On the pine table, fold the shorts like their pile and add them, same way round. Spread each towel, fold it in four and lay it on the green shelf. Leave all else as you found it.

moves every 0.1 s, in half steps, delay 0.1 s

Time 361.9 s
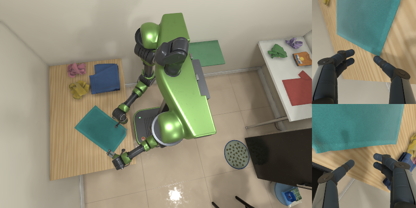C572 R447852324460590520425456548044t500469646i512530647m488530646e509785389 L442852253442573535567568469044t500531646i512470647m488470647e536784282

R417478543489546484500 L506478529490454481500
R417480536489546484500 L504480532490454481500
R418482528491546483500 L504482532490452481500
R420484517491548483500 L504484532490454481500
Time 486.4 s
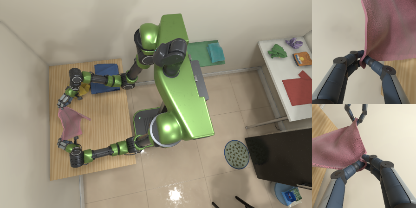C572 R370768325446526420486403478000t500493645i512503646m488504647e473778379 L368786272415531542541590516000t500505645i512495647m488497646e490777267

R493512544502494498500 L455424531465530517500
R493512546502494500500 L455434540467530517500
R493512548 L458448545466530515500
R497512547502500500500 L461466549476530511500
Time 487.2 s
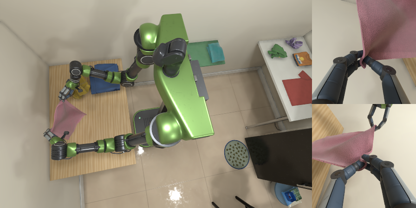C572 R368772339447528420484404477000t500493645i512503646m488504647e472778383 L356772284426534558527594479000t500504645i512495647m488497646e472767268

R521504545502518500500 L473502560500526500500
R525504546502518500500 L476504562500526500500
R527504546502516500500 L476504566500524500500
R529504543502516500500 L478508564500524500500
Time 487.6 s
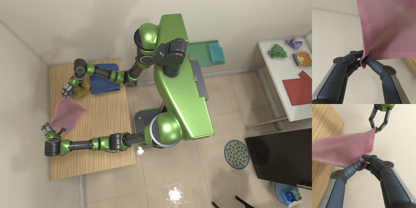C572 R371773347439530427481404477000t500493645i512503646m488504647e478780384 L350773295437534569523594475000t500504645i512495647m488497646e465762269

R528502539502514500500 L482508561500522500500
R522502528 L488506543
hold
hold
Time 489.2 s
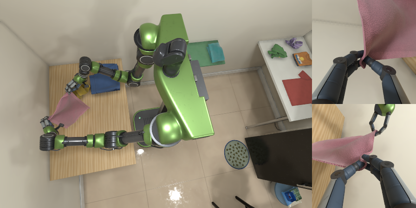C572 R375774353434531432479405478000t500493645i512503646m488504647e484782386 L347774304445534576520594472000t500504645i512495647m488497646e459756272

hold
hold
hold
hold
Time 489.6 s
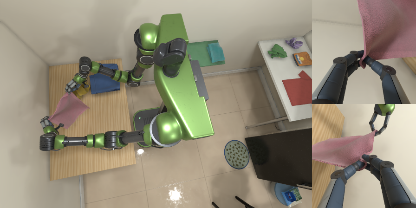C572 R374774353434531432479405478000t500493645i512503646m488504647e484782386 L347774304445534576520594472000t500504645i512495647m488497646e459756272

hold
hold
hold
hold
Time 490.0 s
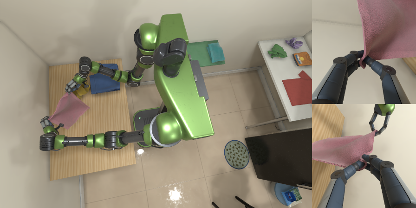C572 R374774353434531432479405478000t500493645i512503646m488504647e484782386 L347774304445534576520594472000t500504645i512495647m488497646e459756272

hold
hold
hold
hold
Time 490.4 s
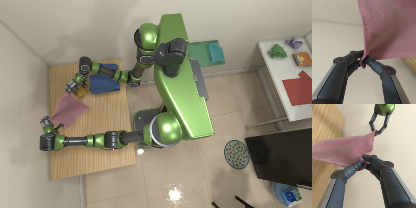C572 R374774353434531432479405478000t500493645i512503646m488504647e484782386 L347774304445534576520594472000t500504645i512495647m488497646e459756272

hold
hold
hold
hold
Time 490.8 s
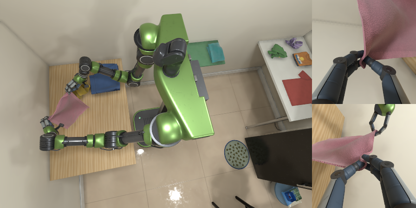C572 R374774353434531432479405478000t500493645i512503646m488504647e484782386 L347774304445534576520594472000t500504645i512495647m488497646e459756272

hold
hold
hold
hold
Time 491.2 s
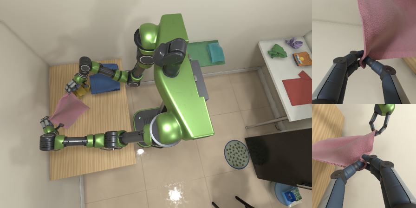C572 R374774353434531432479405478000t500493645i512503646m488504647e484782386 L347774304445534576520594472000t500504645i512495647m488497646e459756272

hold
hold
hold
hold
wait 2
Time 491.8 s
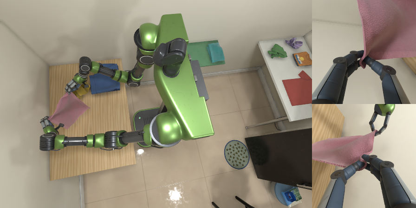C572 R374774353434531432479405478000t500493645i512503646m488504647e484782386 L347774304445534576520594472000t500504645i512495647m488497646e459756272

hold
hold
R508520498504500497500 L507520496498502500500
R512542498505500495500 L509542492496502499500
R520560496507500493500 L516560489495500497500
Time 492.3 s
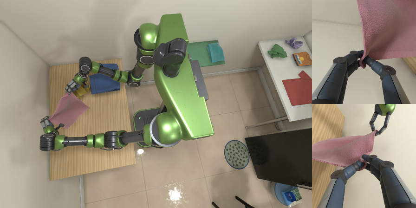C572 R375775353434532432478405477000t500493645i512503646m488504647e484782385 L347775304445535576520594472000t500504645i512495647m488497646e459756272

R525566493507500493500 L519566484495500497500
R534566487509500492500 L531564480495500497500
R543562481509498492500 L540562474495500497500
R552560473509496492500 L551560469
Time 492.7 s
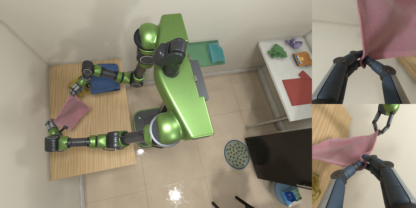C572 R378786352435537433474407474000t500493645i512503646m488504647e489783385 L350786302446538575522593469000t500504645i512495647m488497646e462759271

R559558468509496492500 L558560466495500497500
R562560465509496492500 L564562465
R564562465509496492500 L567562466495500497500
R564564465507496493500 L566564464
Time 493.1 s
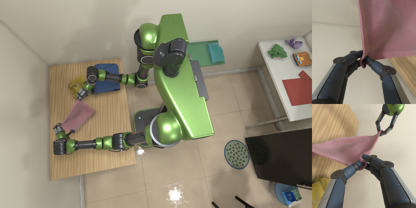C572 R386795348438542434471409469000t500493645i512503646m488504647e497784384 L358795297447540575523592467000t500504645i512495647m488497646e469765270

R565566467507496495500 L564566465495500497500
R566566464507496495500 L564568465495500497500
R566568464507496495500 L564568465495500497500
R568568464507496493500 L566568464495500497500
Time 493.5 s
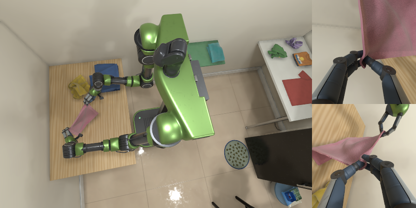C572 R397807342441547434469412464000t500493645i512503647m488504647e507785385 L369807291447543573525590465000t500504645i512495647m488497646e479771269

R568570464507498493500 L568568464495500497500
R568570464507496495500 L568570464495500497500
R568570464507496495500 L570570464495500497500
R570570462507496495500 L570570464495500497500
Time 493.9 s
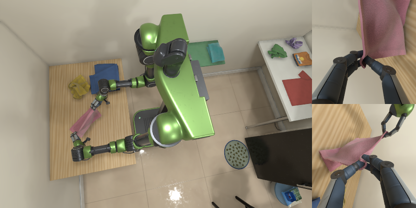C572 R407817336444552435466414461000t500493645i512503647m488504647e515784387 L378817285448545572526589463000t500504645i512495647m488497646e488776268

R570570462509498492500 L570570464495500497500
R570570462509498492500 L570570464495500497500
R570568464507498495500 L570570462495500497500
R570568464507498495500 L570568462495500497500
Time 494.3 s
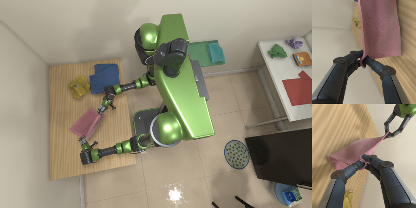C572 R419830330447557437463418456000t500493645i512503647m488504647e521783391 L391830279449548571528588461000t500504645i512495647m488497646e496779268

R570568464507498495500 L572568461495500497500
R570566464507498493500 L570566464495500497500
R570564462507498495500 L570566464495500497500
R570564464507498495500 L568566464495500497500
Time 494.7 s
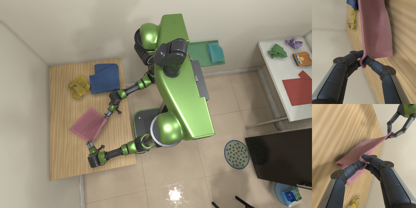C572 R430841323450561439461421453000t500493645i512503647m488504647e523783395 L402841272450551570530586459000t500504645i512495647m488497646e504782269

R570564464507500495500 L568564464495500497500
R566562464507500495500 L568564464495500497500
R566560464507500493500 L566560464495500497500
R564558465507500493500 L565558467495500497500
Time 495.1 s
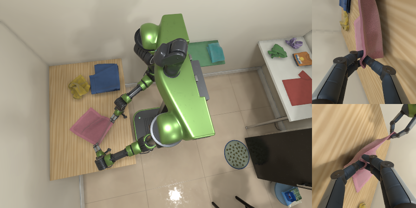C572 R440851317451565441459424450000t500493645i512503647m488504647e522782399 L412851266450553569531585457000t500504645i512495647m488497646e510783269

R563558467507500495500 L563558467
R561556467507498495500 L561556467495500497500
R561554467507498495500 L561554467
R559552468507498493500 L557552470
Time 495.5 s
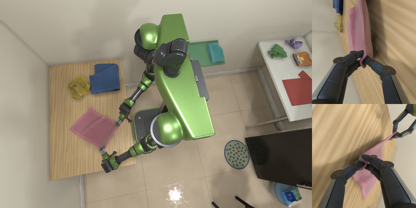C572 R450861312453568444457427447000t500493645i512503647m488504647e518783400 L422861261451555568532584456000t500504645i512495647m488497646e514784269

R555550471507500493500 L555550471498500498500
R554548473509500492500 L553548471496500499500
R548542474509500492500 L550544474
R535530481 L537530482
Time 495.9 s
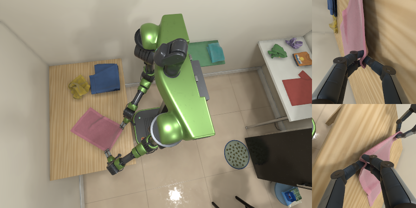C572 R459869307456572447454431444000t500493645i512503647m488504647e514784398 L431869256452556567533583454000t500504645i512495647m488497646e516784269

L521516492
hold
hold
hold
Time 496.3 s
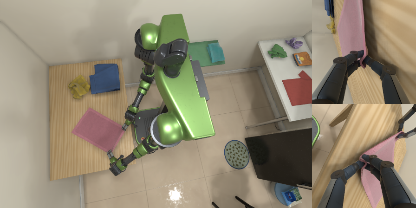C572 R462872305458574448453433443000t500493645i512503647m488504647e511784395 L434872254452557567533582454000t500504645i512495647m488497646e517784269

hold
R502498502
hold
L500498500
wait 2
L500498502
Rt500527483i500479488m500477487 Lt500474483i500523487m500521488
Rt500511493i500494495m500492494 Lt500491493i500508494m500506495
R500496502t500491499i500512499m500511498 L502496502t500511500i500490499m500488500
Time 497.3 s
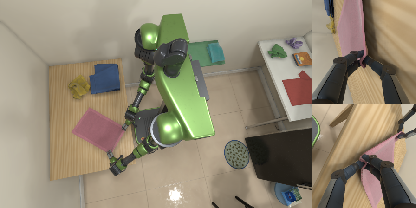C572 R462872305458574448453433442000t500493645i512503647m488505647e511784395 L434872254452557567533582454000t500504645i512495647m488497646e517784269

Rt500483501i500517500m500517499 L502494502t500519501i500483500m500482500
R502494502t500481502i500518500m500518500 Lt500521502i500482501m500479501
R502494502t500488502i500512501m500511501 L502494502t500513501i500488501m500487501
R505494505t500497500i500505500m500504500 L504494497t500504500i500496500m500495500
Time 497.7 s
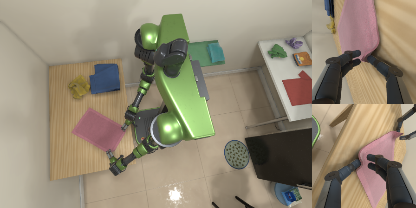C572 R462871305458574448453433442021t500480645i512518646m488518646e511784396 L434871254452557567533582454021t500520645i512482646m488482646e517784269

R508494511 L508494490t500499500
R516494519m500499500 L515492481i500501500m500501500
R521490524 L519490474
R527484531 L525484471
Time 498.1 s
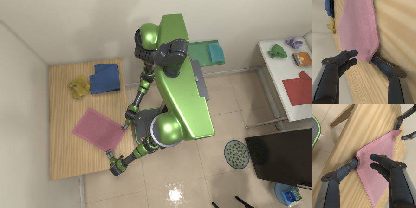C572 R463871306458574448453433442029t500476645i512522646m488522646e512784397 L435871253452557566533582454029t500523645i512477647m488477646e517784269

R527476533 L526476468
R527470531 L524468469
R524464530 L523462471
R521462524 L520462476
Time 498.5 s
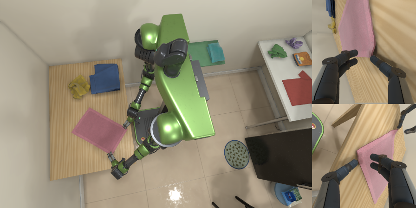C572 R467868311458574448453433442029t500477645i512522646m488522646e514782403 L438868248452557567533582454028t500523645i512478647m488478646e519784270

R516462519 L517464482
R513470512 L512470489
R507482507
hold
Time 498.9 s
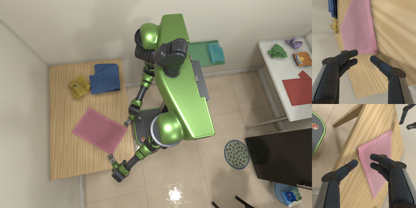C572 R470862314458574448453433442029t500477645i512522646m488522646e516781409 L441862245452557566533582454028t500523645i512478647m488478646e521784271

hold
hold
R489490504502510498500t500495500i500505500m500505500 L500494502499494496500t500505500i500496500m500496500
R475482507501520496500t500487500i500513500m500513500 L501490504497486495500t500513500i500487500m500487500
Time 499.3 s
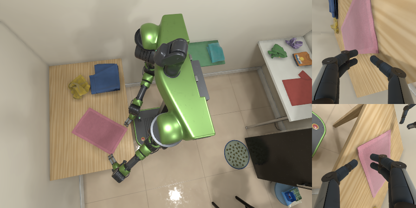C572 R470861315458574448453433442029t500476645i512523646m488522646e516781409 L441861244452557566533582454028t500523645i512478647m488478646e521784271

R463474507503530493500 L499486506495480493500
R459472508503534493500 L500484508495476493500
R457472509503538493500i500503500 L500484508495476493500
R455472509505538493500 L502484508495474493500
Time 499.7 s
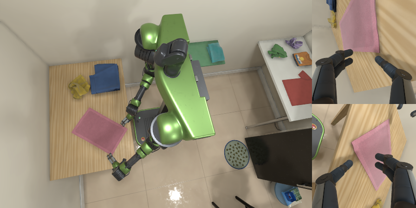C572 R465858316454576455444435448052t500465645i512534646m488533646e517781407 L441859245448560561540580455052t500535645i512466647m488466646e524785273

R451470510505540493500 L500484508495474493500
R451470508505540493500 L500482510495472493500
R449470508504542491500 L500482510495472493500
R447472509504542491500 L500482512495472493500
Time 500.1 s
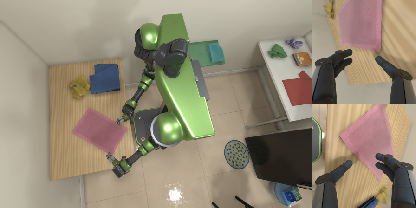C572 R456853318448580469430440462054t500464645i512535646m488535646e516783402 L440857246442565549551576460054t500536645i512465647m488465646e528785277

R447472509504544491500 L500482512495470493500
R444474507504544491500 L499482515494470491500
R444474507504546491500 L499482516494468491500
R442476505504546491500 L499482516494468491500
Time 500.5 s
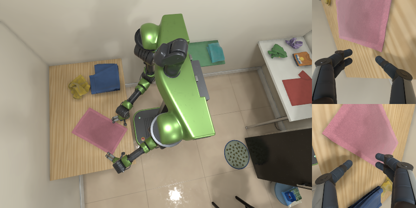C572 R447849319447583483420444479054t500464645i512535646m488535646e514784395 L440854247438569537560572467054t500536645i512465647m488465646e533784281

R442478505504546491500 L499484516492468491500
R440480506504548491500 L499482516492468491500
R438482506502548489500 L500482518496468491500
R436484505498548490500 L500484520498468490500
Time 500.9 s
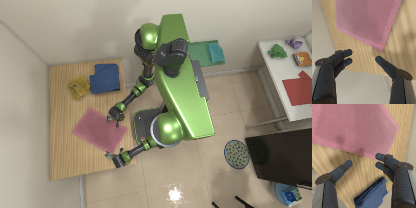C572 R438846320449586499414449500054t500464645i512535646m488535646e508785387 L440852250436574523569568475054t500536645i512465647m488465646e537784282

R434484505496548489500 L500482520500468490500
R434486505494548489500 L500482522500468488500
R432486505492548489500 L501482526500466488500
R432486505492548489500 L502482528500466488500
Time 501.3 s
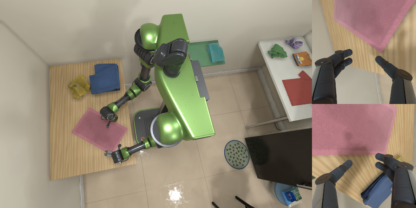C572 R427843321456589510414455524054t500464645i512535646m488535646e501784379 L439849252438578511577563488054t500536645i512465647m488465646e539784282

R432486505492550489500 L504482530502466489500
R432486505491550487500 L504484530502466489500
R431488504491550487500 L504484532502466487500
R431488504491550487500 L503484534502466487500
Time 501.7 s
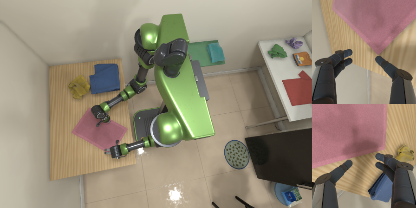C572 R418842322464592516420461546054t500464645i512535646m488535646e492783374 L440847256441581501581559502054t500536645i512465647m488465646e540784281

R431490502494550489500 L503486534502466487500
R433492503494548489500 L503486534502466487500
R437492500494548489500 L502488532500468488500
R439494502492548489500 L502488532500468488500
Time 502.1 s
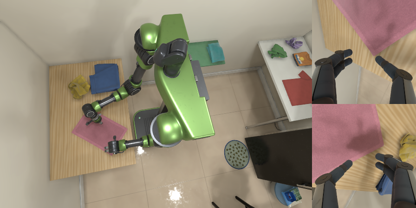C572 R405840322477595521436469570054t500464645i512535646m488535646e481780369 L440845262449585490583552520054t500536645i512465647m488465646e539784279

R443494499490548492500 L502490530502468489500
R445496499490548492500 L504492530504466489500
R449498498489548496500 L504494528506466491500
R451498498487548498500 L502496528506468491500
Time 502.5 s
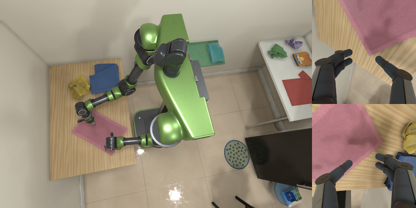C572 R396840322489597521455476586054t500464645i512535646m488535646e472776366 L440844266457589482581547535054t500536645i512465647m488465646e537784277

R453500499488548500500 L502496528508468490500
R453498499488546500500 L504496528509468492500
R455500499488546500500 L504496528509468492500
R457500498488544500500 L504496528509468492500
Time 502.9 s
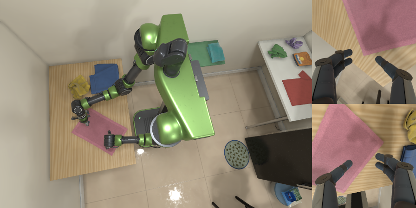C572 R388840322494598517479482596054t500464645i512535646m488535646e466774366 L441843270465591478575541552054t500536645i512465647m488465646e533784277

R459500498488544500500 L503496526509470492500
R461502498488542502500 L503496526509470492500
R463502497488542502500 L503496524509472492500
R465502497488542502500 L503496524507472493500
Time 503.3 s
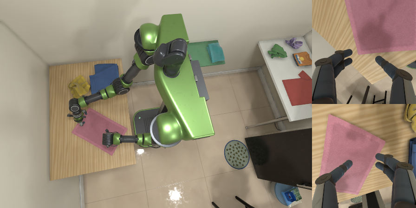C572 R381840321498599512503488599054t500464645i512535646m488535646e462772366 L441843274473594477567535565054t500536645i512465647m488465646e531785276

R467502498490540500500 L503496524507472493500
R469502498490540500500 L503496524507472493500
R471504498490538500500 L503498524507474493500
R471504498490536502500 L504498522507474493500
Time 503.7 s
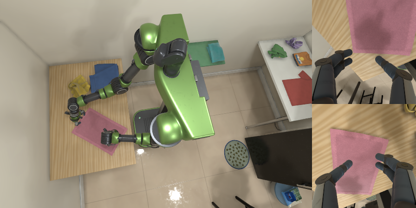C572 R376841320500600506526494597054t500464645i512535646m488535646e460770366 L441842278481595477557530576054t500536645i512465647m488465646e529785276

R473504497490534502500 L504498522507476493500
R477504498492532502500 L504498520507478495500
R485502499494524501500 L503498514505484497500
hold
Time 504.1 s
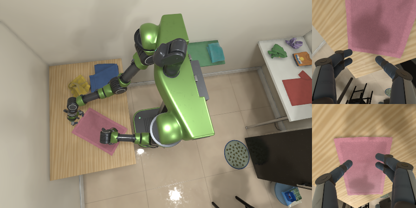C572 R371842320500600501543499590054t500464645i512535646m488535646e458769366 L442842281488597478548525584054t500536645i512465647m488465646e527785276

hold
hold
hold
R502504500 L502504502
R502516500e496512499 L502516502e496516501
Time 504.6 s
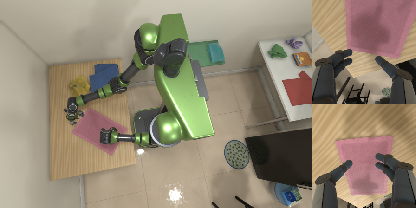C572 R370842320500600500547500588054t500464645i512535646m488535646e458769366 L442842282489597479545524586054t500536645i512465647m488465646e527785276

R502532500e496530499 L502534502e496534501
R502552502e496546499 L502552502e496550501
R502564502e493552497 L500564500e496556501
R502564502e494552499 L500564500e496556501
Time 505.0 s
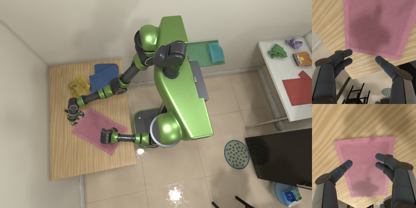C572 R371846320500600500547500588054t500464645i512535646m488535646e458773366 L442846282489597479545524586054t500536645i512465647m488465646e527789276

R502558500e494552499 L502560500e496556501
R502552500e496552499 L502554502e496556501
R502550500e496554499 L502550502e496556501
R502540502e500556500 L502540502e496556501
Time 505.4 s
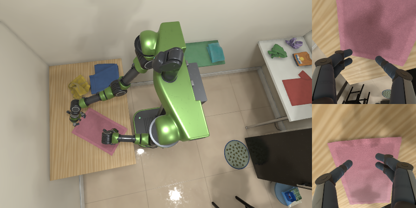C572 R370856320500600500547500588054t500464645i512535646m488535646e458781366 L442856282489597479546524586054t500536645i512465647m488465646e527797276

R502524502e500540500 Le496540501
R502510502 L502510500
hold
hold
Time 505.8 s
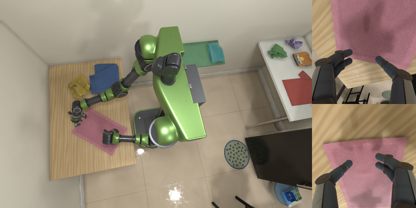C572 R370862320500600500547500588054t500464645i512535646m488535646e458789366 L442862282489597479546524586054t500536645i512465647m488465646e527805276

hold
R502512502 L502514502504500497500
R503524504 L500526502509500494500
R503536504502500498500 L500538502515500491500
R501542504 L500544502516500491500
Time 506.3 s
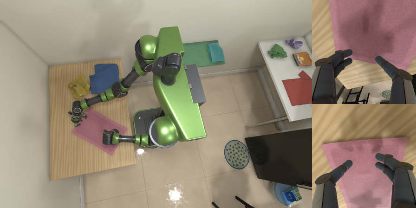C572 R371863320500600500547500588054t500464645i512535646m488535646e458789366 L442863282489597480546523586054t500536645i512465647m488465646e526805276

R501546504502500498500 L502548500518500490500
R503548504 L502548500516500491500
R502546502502500500500 L502546498516500491500
R504540501 L502542500515500493500
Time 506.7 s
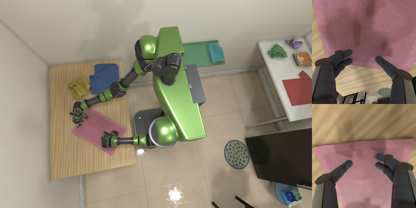C572 R370870320501600501547499588054t500464645i512535646m488535646e454786365 L442870282494599489547513588054t500536645i512465647m488465646e522805276

R504528501502500500500 L500528500
hold
hold
hold
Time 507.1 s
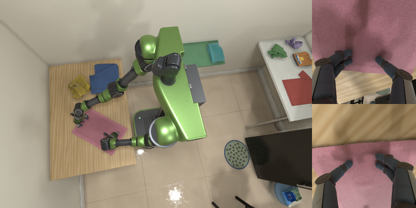C572 R370876320501600502547498588054t500464645i512535646m488535646e452784363 L442876282498600497547504588054t500535645i512465647m488465646e519804276

Li500501500
Rt500499501i500500501 Lt500502501
Rt500504501i500495501m500495501 Lt500496500i500505500m500505500
Ri500495500m500495500
Rt500505500i500495500 Lt500495500i500505500
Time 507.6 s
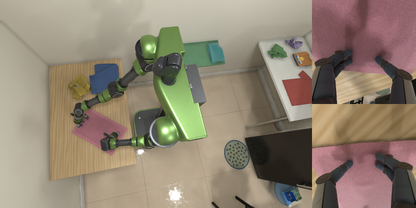C572 R370876320501600502547498588053t500465645i512535647m488534646e451784363 L442876282498600497547503588053t500535645i512465647m488465646e519804276

Rt500505500i500495500m500495500 L502506500i500505500m500505500
Rt500505500i500495500m500495500 Lt500496500i500505500m500505500
Rt500505500i500495500m500495500 Lt500496500i500505500
Rt500505500i500495500m500495500 Li500505500m500505500
Rt500505500i500495500m500495500 Lt500496501i500505500m500505500
